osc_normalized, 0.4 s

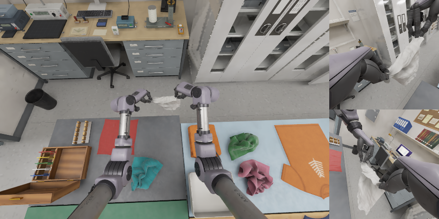R 611 -91 1107, 15 24 -96, 66 70 28, 0, tips 15 38 125, 21 51 126, 5 51 125, -12 43 56, -28 40 51. L 622 80 1050, 8 -45 -89, -88 39 -28, 0, tips 14 -38 125, 21 -51 126, 5 -51 125, -12 -43 56, -28 -40 51. Base. Camera 220 -2 1777, 41 -1 -91, -3 -100 0

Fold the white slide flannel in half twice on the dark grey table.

[0.156, 0.019, 0.110, -0.001, -0.018, 0.002, 1.00, 0.000, 0.000, 0.000, 0.000, 0.000, 0.000, 0.000, 0.000, 0.000, 0.000, 0.000, 0.000, 0.000, 0.000, 0.000, 0.123, -0.154, -0.186, -0.202, 0.115, 0.180, 1.00, 0.000, 0.000, 0.000, 0.000, 0.000, 0.000, 0.000, 0.000, 0.000, 0.000, 0.000, 0.000, 0.000, 0.000, 0.000, 0.000, 0.000, 0.000]
